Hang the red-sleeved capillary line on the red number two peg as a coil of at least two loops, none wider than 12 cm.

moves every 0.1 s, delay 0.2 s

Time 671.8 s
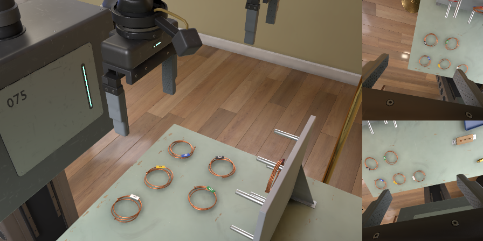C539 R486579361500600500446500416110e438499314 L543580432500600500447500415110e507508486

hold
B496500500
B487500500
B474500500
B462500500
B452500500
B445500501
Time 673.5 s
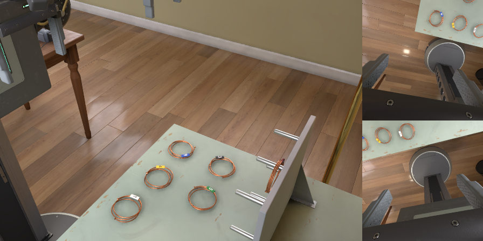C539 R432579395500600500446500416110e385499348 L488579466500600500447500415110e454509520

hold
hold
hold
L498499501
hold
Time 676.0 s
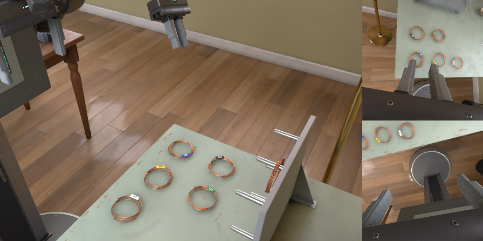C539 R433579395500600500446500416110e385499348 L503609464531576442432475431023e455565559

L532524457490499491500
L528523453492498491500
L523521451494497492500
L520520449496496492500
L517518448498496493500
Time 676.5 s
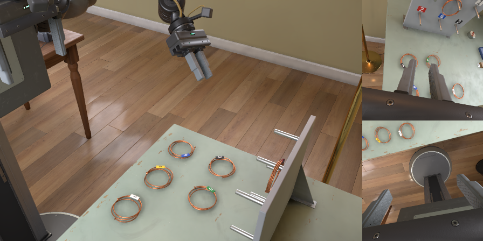C539 R433579395500600500446500416110e385499348 L518621443543560432429475434023e472584550

L514517446498496493500
L511516445499495493500
L508515445500494493500
L506512445501494493500e527531436
L504509445501493493500
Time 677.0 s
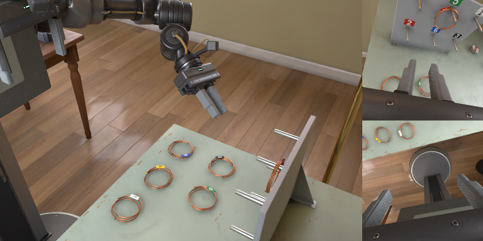C539 R433579395500600500446500416110e385499348 L524629416554552434432482430023e490608523

L503506445502492493500
L502502446503491492500
L502497449504490492500e516497415
L502493456504490493500e514479418
L501491467503492494500e513463434
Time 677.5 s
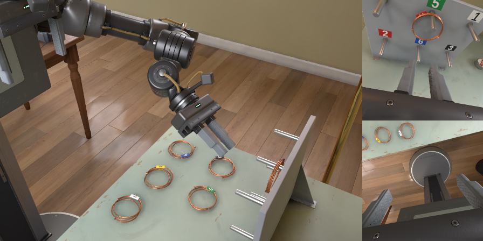C539 R433579395500600500446500416110e385499348 L525631388568547444439493421023e500615485

L501493479502494496500e512447454
L503496492502496498500e509458475
Le503479489
hold
hold
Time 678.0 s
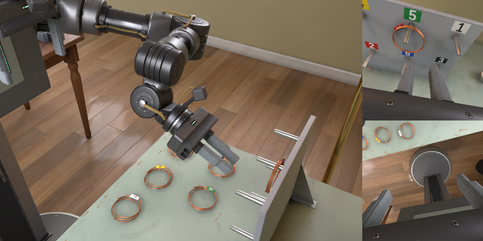C539 R433579395500600500446500416110e385499348 L526628378576543452446500416023e504597465

hold
L506504495
L514507489
L524511484e502501514
L529511482499500500500e501494509
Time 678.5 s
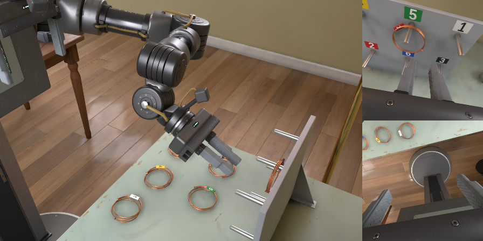C539 R433579395500600500446500416110e385499348 L529630376576544452447500415023e504599467

L529509482e503491504
L524506485
L519503488
L515501491500501500477
L509500495
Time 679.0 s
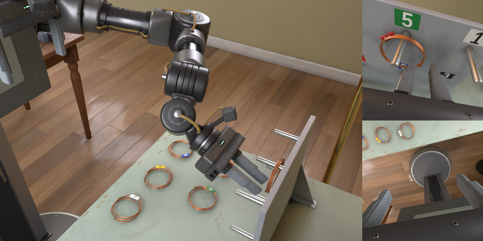C539 R433579395500600500446500416110e385499348 L541634368576544453447500415023e505596467

L504500497
hold
hold
hold
hold
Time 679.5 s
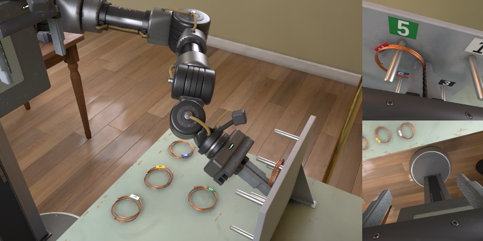C539 R433579395500600500446500416110e385499348 L544634367576544452447500416003e505595466

hold
hold
L497495502
L493490505
L484491511e500500505
L475495517e500505507
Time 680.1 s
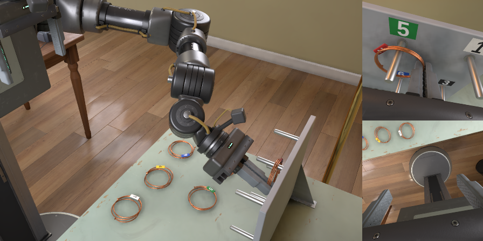C539 R433579395500600500446500416110e385499348 L543632368576544452446500416003e505595467

L467501524e497513508
L467508530e497518511
L484519531e498513526
L503530530e499503541
L515537530e499493546
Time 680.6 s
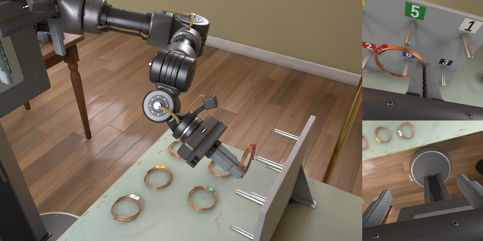C539 R433579395500600500446500416110e385499348 L530634380576544452446500416003e505600474

L518538531e498491542
L518536531e497493533
L517533529e497497525
L514527524
L510519516
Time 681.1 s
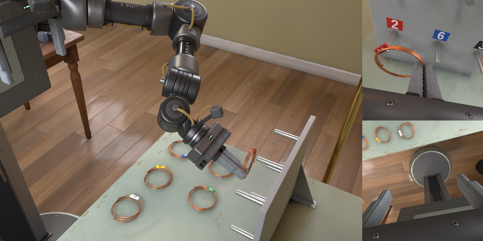C539 R433579395500600500446500416110e385499348 L538653394576544452447500415003e504598492

L505511509
hold
hold
hold
L500500500
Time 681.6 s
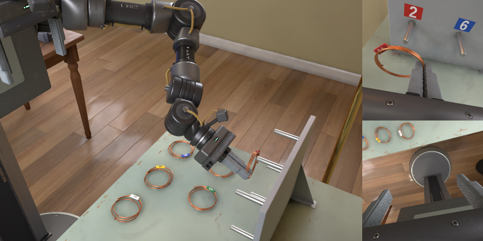C539 R433579395500600500446500416110e385499348 L541658399576544452447500416003e503599495

L502500499
L507499496
L512499492
L519499488
L524500485e503498484
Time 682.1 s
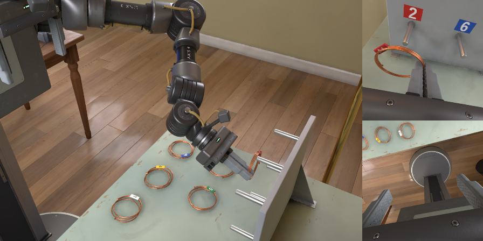C539 R433579395500600500446500416110e385499348 L543658397576544452447500416003e503600494

L526500484e503499482
L524501485e502501483
L519504489e501503486
L513506492e501502487
L507507495e500504492
